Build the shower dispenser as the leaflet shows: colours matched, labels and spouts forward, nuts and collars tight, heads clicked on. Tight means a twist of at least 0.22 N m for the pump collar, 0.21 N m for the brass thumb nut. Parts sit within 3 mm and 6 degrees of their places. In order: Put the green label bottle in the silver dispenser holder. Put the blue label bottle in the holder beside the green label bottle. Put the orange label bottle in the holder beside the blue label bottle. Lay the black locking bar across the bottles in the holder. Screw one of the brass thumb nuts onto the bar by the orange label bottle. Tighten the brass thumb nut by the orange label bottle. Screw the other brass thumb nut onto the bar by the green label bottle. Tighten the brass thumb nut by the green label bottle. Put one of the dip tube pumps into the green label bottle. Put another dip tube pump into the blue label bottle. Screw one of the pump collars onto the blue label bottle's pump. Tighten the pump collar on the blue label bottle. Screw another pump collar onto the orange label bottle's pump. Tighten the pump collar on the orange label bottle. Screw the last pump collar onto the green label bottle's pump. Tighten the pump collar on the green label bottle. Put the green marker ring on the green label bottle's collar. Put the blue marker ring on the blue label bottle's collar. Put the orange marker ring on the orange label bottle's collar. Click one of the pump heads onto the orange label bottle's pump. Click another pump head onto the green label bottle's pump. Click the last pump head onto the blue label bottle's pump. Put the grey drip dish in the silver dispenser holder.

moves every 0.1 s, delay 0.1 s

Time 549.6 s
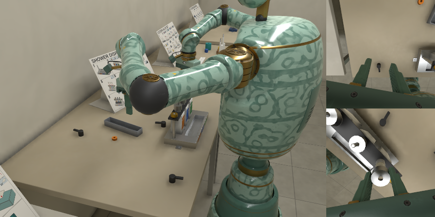C527 R528640578500600501432500573035e574567630 L476621478500600500550500586039e493574409

R500505500
R500506500
R501505500
R501505500
R500505500
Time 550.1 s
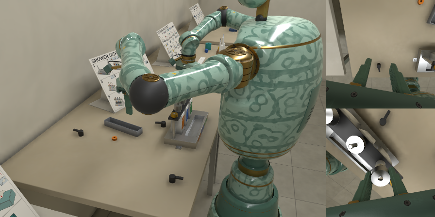C527 R528643578500600501432500573035e574569630 L476621478500600500550500586039e493574409

R500505500
R500505500
R501505500
R501505499
R500505499
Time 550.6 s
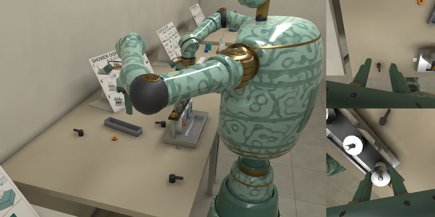C527 R528646578500600501432499573035e574570630 L476621478500600500550500586039e493574409

R500506500
R500506500
R501505500
R501504500
hold
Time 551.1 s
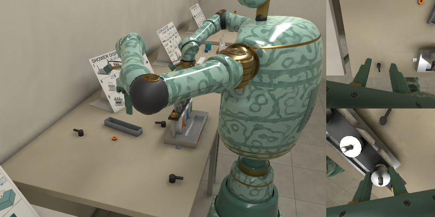C527 R528649578500600501432500573035e573572630 L476621478500600500550500586039e493574409

R501499500
hold
hold
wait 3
R500500500500521500500
R500500500500541500500
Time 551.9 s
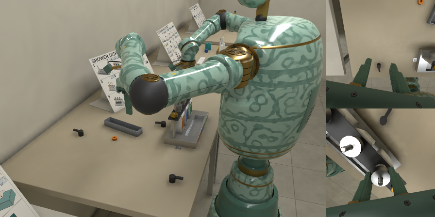C527 R528649578500600500434500575035e573572630 L476621478500600500550500586039e493574409

R501500500500549500500
R500500501500550501500
R500500500500550501500
R500500500500549500500
R500500500500549500500
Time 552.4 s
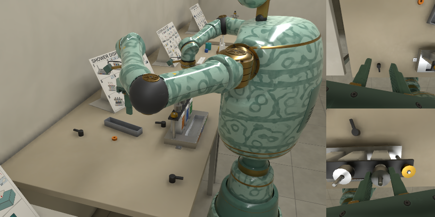C527 R528649578500600501520499598035e574579631 L476621478500600500550500586039e493574409

R500499500500550501500
R500499500500549501500
R500499500499549501500
R500499500499549501500
R500499500499549501500
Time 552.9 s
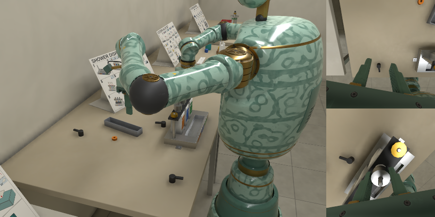C527 R528649578501600501590499543035e576586631 L476621478500600500550500586039e493574409

R500499500499549501500
R500499500499550501500
R499499500500550501500
R499499500500549501500
R499499501499550501500
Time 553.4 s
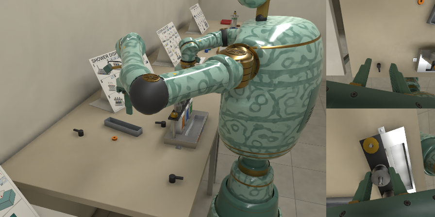C527 R528649578501600501589499454035e577594630 L476621478500600500550500586039e493574409

R500499501499546501500
R500499500500529501500
hold
hold
R500499500500500501500
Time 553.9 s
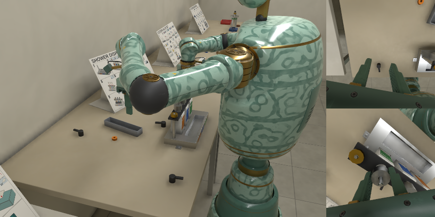C527 R528649578501600500553500415035e578600629 L476621478500600500550500586039e493574409

hold
R500499500500499501515
R500499500500495501511
R500499500500487500500
R500500500501469500500
R500500500501453500500
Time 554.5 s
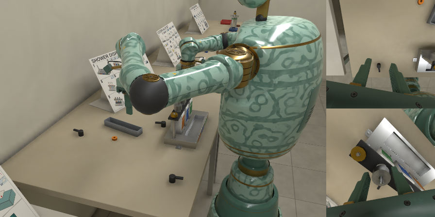C527 R528649578500600500565500424046e578599629 L476621478500600500550500586039e493574409

R501499500500446500500
R501499499500445500500
R501500499501445500500
R501500499501445500500
R500499500500445500500
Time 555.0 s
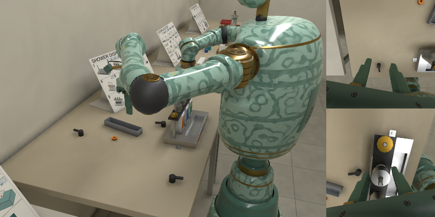C527 R528649578500600501599500515046e577591631 L476621478500600500550500586039e493574409

R500499500500445500500
R500499500500445500500
R501499500501445500500
R501499500501445500500
R500499499500445500500
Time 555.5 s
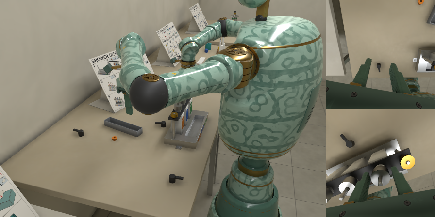C527 R528649578500600501538499592046e575582631 L476621478500600500550500586039e493574409

R500500500500444500500
R501500500500445500500
R501499500501445500500
R500499500501445500500
R501500499500444499500
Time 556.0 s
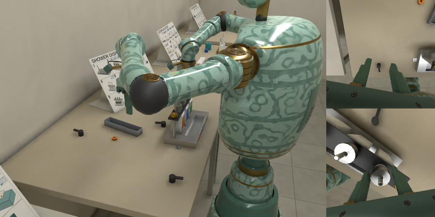C527 R528649578500600501440499580046e574574630 L476621478500600500550500586039e493574409

R501500499500444499500
R500499500500445500500
R500499500500445500500
R501500500500444500500
R500500500500445500500
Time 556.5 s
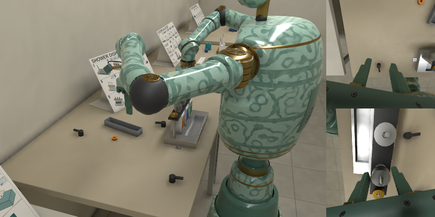C527 R528649578500600500401500488046e572568629 L476621478500600500550500586039e493574409

R500499500500445500500
R501499500501445500500
R501499500501445500500
R501500499500448500460
R500500500500468500460
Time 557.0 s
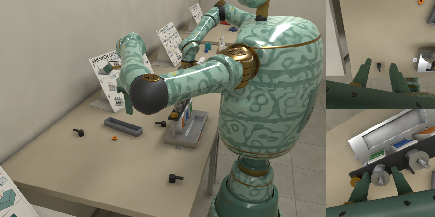C527 R528649578500600501459500409046e570562626 L476621478500600500550500586039e493574409

R500500500500493500460
R500499500500521500500
R500499500500543500500
R501500500500553500500
R501500500499555500490
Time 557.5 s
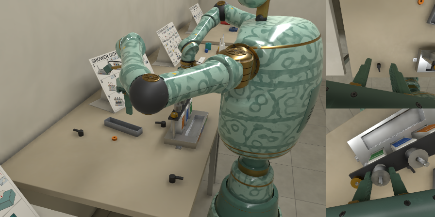C527 R528649578500600501438501421035e570562627 L476621478500600500550500586039e493574409

R501500500499555500490
R500500500500554500490e501508502
R500500500500554500500
R500500500500554500500
R500500500499555500500
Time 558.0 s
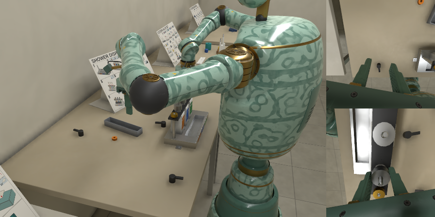C527 R528649578500600501401500512035e572567628 L476621478500600500550500586039e493574409

R500500500499555501500
R500500500500555501500
R500500500500555500500
R500500500500555500500
R500500500500554501500
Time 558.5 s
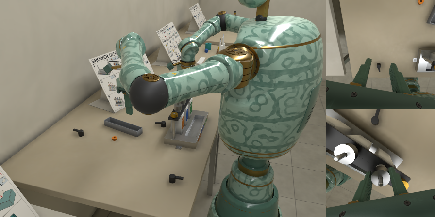C527 R528649578501600500459500591035e573574630 L476621478500600500550500586039e493574409

R500500500500554501500
R500500500499554500500
R500500500499555500500
R500500500500555501500
R500500500500555501500
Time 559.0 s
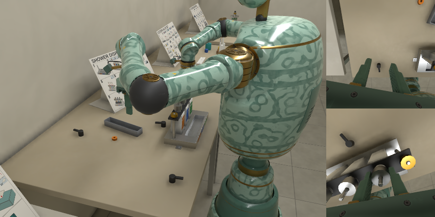C527 R528650578501600501556499583035e575582631 L476621478500600500550500586039e493574409

R500500500499554501500
R500500500499555501500
R500500500499554501500
R500500500499554501500
R500500500499555501500
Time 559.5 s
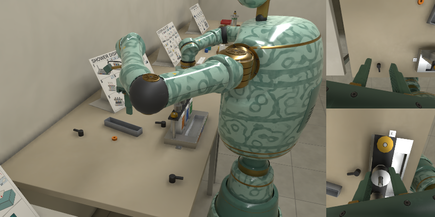C527 R528650578501600501600499496035e577591631 L476621478500600500550500586039e493574409

R499500500499555501500
R499500500500551501500
R499499500500531501500
R499499501500511501500
hold
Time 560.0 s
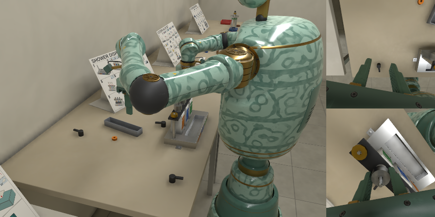C527 R528650578501600500567500426035e578599629 L476621478500600500550500586039e493574409

hold
R500500500500500500500
hold
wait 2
R500499500500494501514
R500499501500485501511
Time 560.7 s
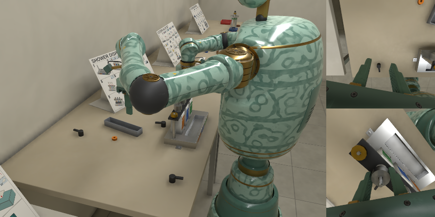C527 R528650578501600500566500425035e578599629 L476621478500600500550500586039e493574409

R500500500501469500500
R500500499501453500500
R500499499500446500500
R501499500500445500500
R501500500501445500500
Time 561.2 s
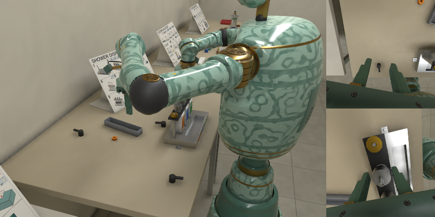C527 R528650578500600500598500480046e577593630 L476621478500600500550500586039e493574409

R501500500501445500500
R500499500500445500500
R500499500500445500500
R501499500501445500500
R501499499501445500500
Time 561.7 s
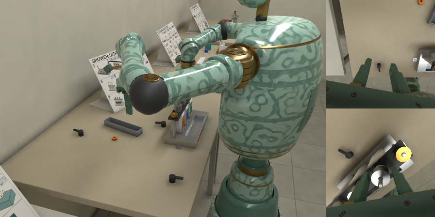C527 R528650578500600500567500574046e576584631 L476621478500600500550500586039e493574409

R500500499500445499500
R500500500500445499500
R501499500500445500500
R501499500500445500500
R501500500500445500500
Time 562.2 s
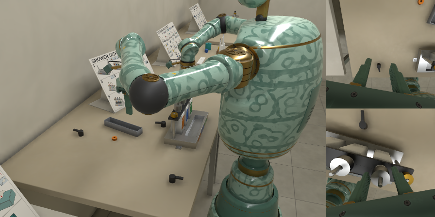C527 R528650578500600500471500596046e574576630 L476621478500600500550500586039e493574409

R500500500500445500500
R500499500500445500500
R500499500500445500500
R501500499500445500500
R501500499500444500500
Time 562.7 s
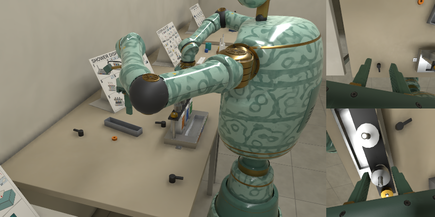C527 R528650578500600500403500524046e572569629 L476621478500600500550500586039e493574409

R500499500501445500500
R500499500501445500500
R501500500500445500500
R501500500500445500500
R500499500500445500500
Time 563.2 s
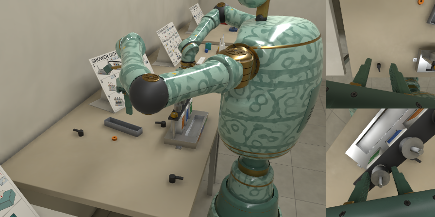C527 R528650578500600500430500429046e571563627 L476621478500600500550500586039e493574409

R500499500501445499500
R501500499501445499500
R500500499500448500460
R501500500500468500460
R500499500500493500464
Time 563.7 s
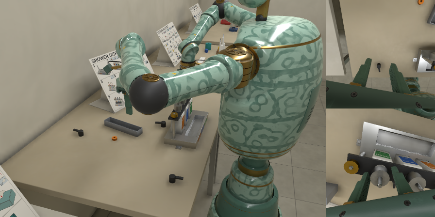C527 R528650578500600500524500403036e569558625 L476621478500600500550500586039e493574409

R500499500500521500500
R500499500500541500500
R500499500500550500500
R500499500500553500500
R500499500500553500500
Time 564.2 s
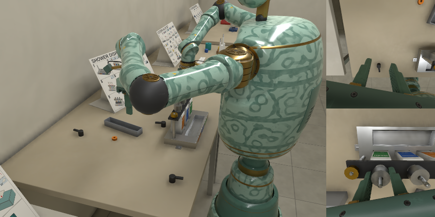C527 R528650578501600500483500401035e569560626 L476621478500600500550500586039e493574409

R500499500500552500500
R500499500500552500500
R500499500500552501500
R500499500500552501500
R500499500500553500500
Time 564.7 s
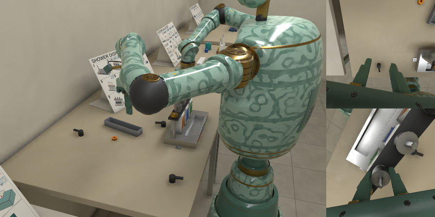C527 R528650578500600500409501459035e571566628 L476621478500600500550500586039e493574409

R500499500499553500500
R500499500500552501500
R500499500500552501500
R500499500500552501500
R500499500500552501500
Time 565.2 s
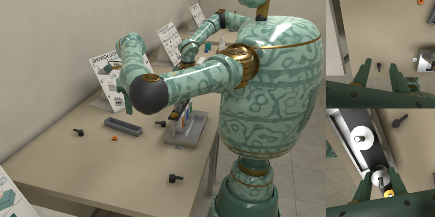C527 R528650578501600501415500553035e572572629 L476621478500600500550500586039e493574409

R500499500499553501500
R500499500500552501500
R500499500500552501500
R500499500500552501500
R500499500500553501500
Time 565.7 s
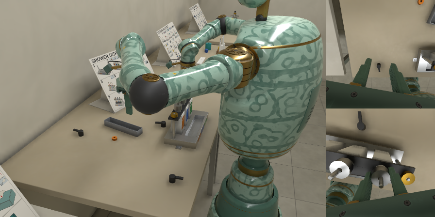C527 R528651578501600500497500600035e574579631 L476621478500600500550500586039e493574409

R500499500499552500500
R500499500499552500500e503510501
R500498500500552501500
R500498500500553501500
R500498500499552501500
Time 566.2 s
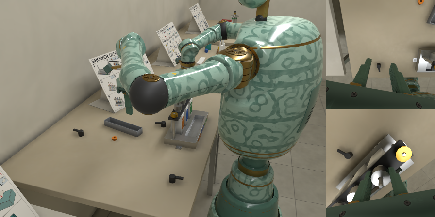C527 R528651578501600501581499558035e576586631 L476621478500600500550500586039e493574409

R500498500499552501500
R500498500499552501500
R499498500499553501500
R499498500499552501500
R499498500500549501500
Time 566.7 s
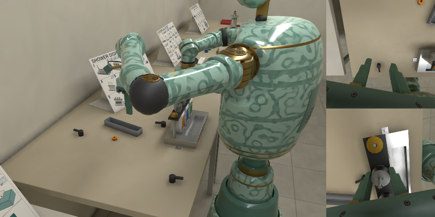C527 R528651578501600500594500465035e577595630 L476621478500600500550500586039e493574409

R499498500500531500500
hold
hold
hold
R500498501500494501515
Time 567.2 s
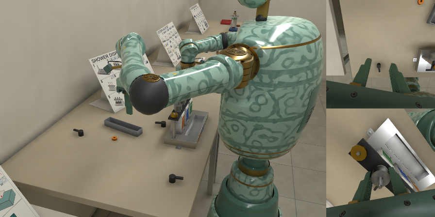C527 R528651578501600501567500426035e578599629 L476621478500600500550500586039e493574409

R500498501500486501511
R500499500500469500500
R501500499500453500500
R501500499500445500500
R501500499501444500500
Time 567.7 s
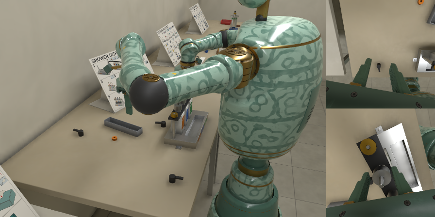C527 R528651578500600500592500461046e578595630 L476621478500600500550500586039e493574409

R500500500501445500500
R500499500500445500500
R500499500500445500500
R501499500501445500500
R501499499501445500500
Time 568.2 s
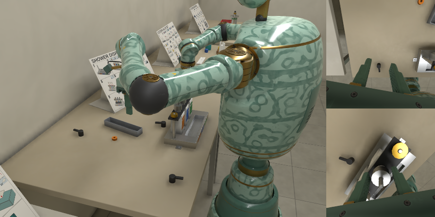C527 R528651578500600500580500560046e576586631 L476621478500600500550500586039e493574409

R500499499500444500500
R500500500500445500500
R501500500500445500500
R501499500500445500500
R500499500501445500500
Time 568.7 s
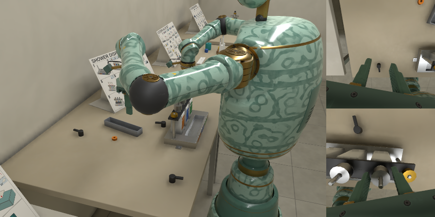C527 R528651578500600500490500599046e574578631 L476621478500600500550500586039e493574409

R500500499501445500500
R501500499500445499500
R501499500500445499500
R500499500500445500500
R500499500500445500500
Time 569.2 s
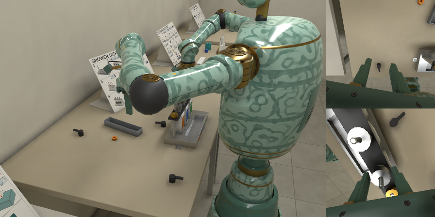C527 R528651578501600501409500542046e572571629 L476621478500600500550500586039e493574409

R501500500500445500500
R501500500500445500500
R501500500500445500500
R500499500500445500500
R500499500501445500500
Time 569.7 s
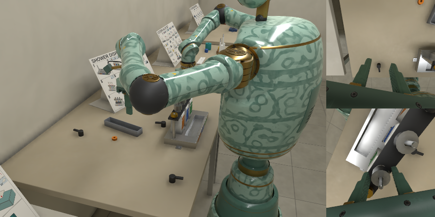C527 R528651578500600500417500444046e571565627 L476621478500600500550500586039e493574409

R500500500501445500500
R500499499500445500500
R501499499500445499500
R501499500501449500460
R501500500500468500460
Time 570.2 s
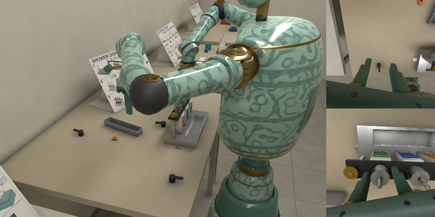C527 R528651578500600500506500400046e569559625 L476621478500600500550500586039e493574409

R500500500500492500460
R500500500500520500490
R500500500500542500490
R500500500500552500490
R500500500500553500500
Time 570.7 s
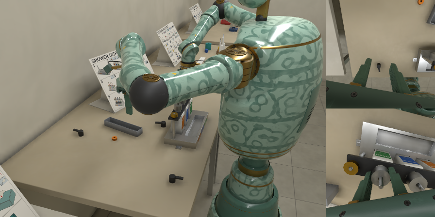C527 R528651578500600500503500400035e569559625 L476621478500600500550500586039e493574409

R500500500499553500500
R500500500499553500500
R500500500500553500500
R500500500499553500500
R500500500499553501500
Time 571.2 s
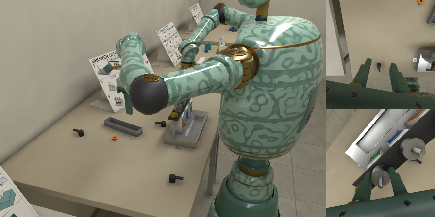C527 R528651578501600501418501443035e570565627 L476621478500600500550500586039e493574409

R500500500500553501500
R500500500499552501500
R500500500499552501500
R500500500500553501500
R500500500500553501500e503510502
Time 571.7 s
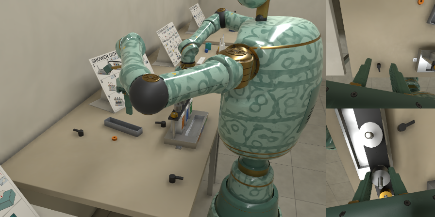C527 R528651578501600500407501537035e572571629 L476621478500600500550500586039e493574409

R500500500500553501500
R500500500500553501500
R500500501500553501500
R500499501500553501500
R500499500500553501500
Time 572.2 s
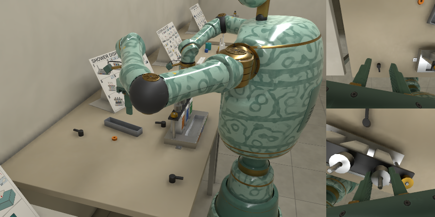C527 R528651578501600500480500598035e574578630 L476621478500600500550500586039e493574409

R500499500500553501500
R500499500500553501500
R500499500500553501500
R500499500499553501500
R500499500499550501500
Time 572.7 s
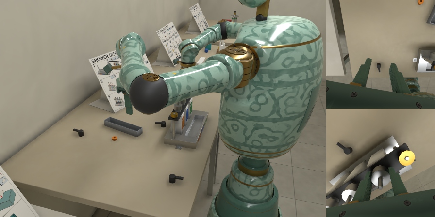C527 R528651578501600501571499570035e576586631 L476621478500600500550500586039e493574409

R500499500499536501500
R500499500499522501500
R500499500500515501500
R500499500500514501500
R499499500500514501500
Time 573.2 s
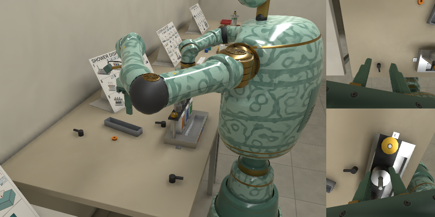C527 R528651578501600501599499517035e577591630 L476621478500600500550500586039e493574409

R499499500500513501500
R500499500499510500500
R500499499499507500500
R500499499500506500500
R500499499500505501500
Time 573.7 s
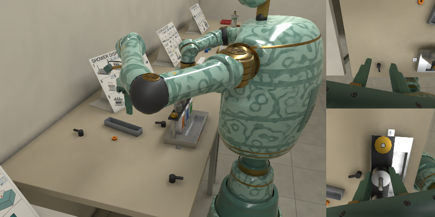C527 R528651578501600500600499498035e577592630 L476621478500600500550500586039e493574409

R500499499500505501500
R500499500500506500500
R500499500500509500500
R500499500500512501500
R500499500500513501500
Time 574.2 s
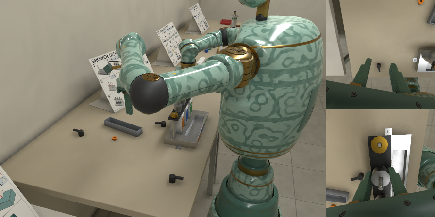C527 R528651578501600500599499486035e577593630 L476621478500600500550500586039e493574409

R499499500500514500500
R500500500500500500500
hold
hold
hold
